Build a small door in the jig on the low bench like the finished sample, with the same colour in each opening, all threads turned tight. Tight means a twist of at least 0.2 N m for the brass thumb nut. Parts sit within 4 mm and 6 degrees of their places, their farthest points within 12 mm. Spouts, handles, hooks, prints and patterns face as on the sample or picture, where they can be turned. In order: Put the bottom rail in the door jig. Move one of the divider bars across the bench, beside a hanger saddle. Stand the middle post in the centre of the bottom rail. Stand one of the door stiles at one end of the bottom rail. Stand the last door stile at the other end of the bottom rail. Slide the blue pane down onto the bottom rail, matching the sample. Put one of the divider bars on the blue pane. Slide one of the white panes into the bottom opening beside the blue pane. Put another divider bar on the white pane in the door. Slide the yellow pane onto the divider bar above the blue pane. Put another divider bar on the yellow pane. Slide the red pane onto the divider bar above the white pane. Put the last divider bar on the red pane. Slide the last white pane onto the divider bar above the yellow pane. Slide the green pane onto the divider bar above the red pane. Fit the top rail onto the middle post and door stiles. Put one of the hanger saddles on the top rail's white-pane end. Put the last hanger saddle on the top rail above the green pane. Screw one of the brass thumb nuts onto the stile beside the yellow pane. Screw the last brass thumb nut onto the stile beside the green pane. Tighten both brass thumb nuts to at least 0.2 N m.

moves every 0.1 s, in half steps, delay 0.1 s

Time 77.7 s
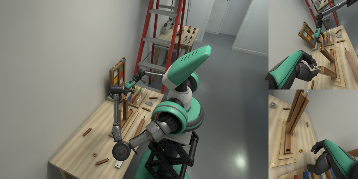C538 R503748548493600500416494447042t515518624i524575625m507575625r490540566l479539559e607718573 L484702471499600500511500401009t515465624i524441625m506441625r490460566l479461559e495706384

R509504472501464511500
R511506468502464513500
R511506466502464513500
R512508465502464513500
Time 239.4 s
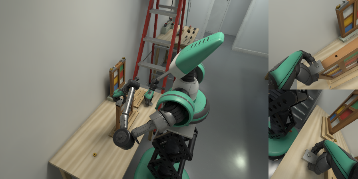C538 R553787563500600501445501416032t514523624i523569626m506570625r490540560l479539555e621679578 L486707477501600500592499460032t514478624i523431625m506431624r490457556l478459551e498691388

hold
Rr500501498l500501498 L500506500
L500512500502500499500
L500514500
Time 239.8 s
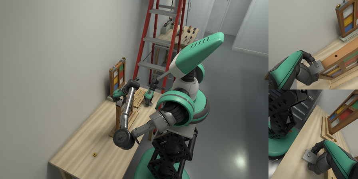C538 R553787563500600501445501416032t514523624i523569626m506570625r491540557l479540552e621679578 L486709477502600501592499460032t514478624i523431625m506431624r490457556l478459551e499691388

Rr499501499l500501499 L500514500503502501500t501485497i499508498m501507498
Lt500495499i500503499m500502499
Lt500501500i500499500m500499500
Rr500502499l500501500 Lt500501500i500498500
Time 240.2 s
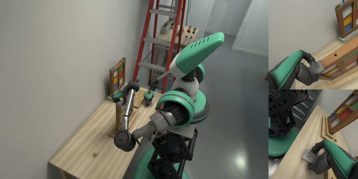C538 R553787563500600501445501416032t514523624i523569626m506570625r490541557l478541551e621679578 L486710477501600502592500460035t514480624i523430625m506430624r490457556l478459551e500692386

Lt500501500i500498500m500498500
Lt500502500i500498500m500498500
Lt500505500i500493500m500494500r500501501l500501501
Lt501506500i500493500m500493501r500501502l501502503
Lt501503500r500502506l501502505
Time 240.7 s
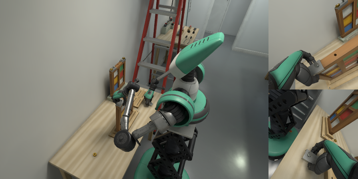C538 R553787563500600501445501416032t514523624i523569626m506570625r490543556l478542551e621679578 L486710477501600502591500460042t514483624i523425626m506426624r490458556l478459551e500692386

Lr500501504
Lr500503504
Lr500502503l500500502
Lr500501503
